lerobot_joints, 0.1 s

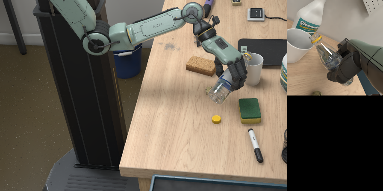R joints -100 16 91 -37 -77 42, 94 609 91, 20 8 -98, 56 81 18, 50, tips 21 22 149, 27 89 150, 5 93 150, -16 92 145. Torso joints 773. Camera 1369 639 1153, -73 -19 -66, -17 98 -10
{"j1.pos": -100.0, "j2.pos": 16.3, "j3.pos": 91.4, "j4.pos": -36.9, "j5.pos": -76.8, "j6.pos": 41.6, "grip.pos": 43, "thumb_x.pos": 21.3, "thumb_y.pos": 21.6, "thumb_z.pos": 148.8, "index_x.pos": 27.0, "index_y.pos": 88.8, "index_z.pos": 149.7, "middle_x.pos": 4.7, "middle_y.pos": 92.7, "middle_z.pos": 149.7, "ring_x.pos": -16.2, "ring_y.pos": 92.2, "ring_z.pos": 145.3, "t1.pos": 773.1}

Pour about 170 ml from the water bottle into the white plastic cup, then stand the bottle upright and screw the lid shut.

{"j1.pos": -100.9, "j2.pos": 17.4, "j3.pos": 91.0, "j4.pos": -39.1, "j5.pos": -78.9, "j6.pos": 40.0, "grip.pos": 31, "thumb_x.pos": 22.3, "thumb_y.pos": 55.2, "thumb_z.pos": 140.6, "index_x.pos": 26.8, "index_y.pos": 70.0, "index_z.pos": 145.6, "middle_x.pos": 5.0, "middle_y.pos": 82.8, "middle_z.pos": 147.5, "ring_x.pos": -16.1, "ring_y.pos": 88.4, "ring_z.pos": 144.6, "t1.pos": 773.2}
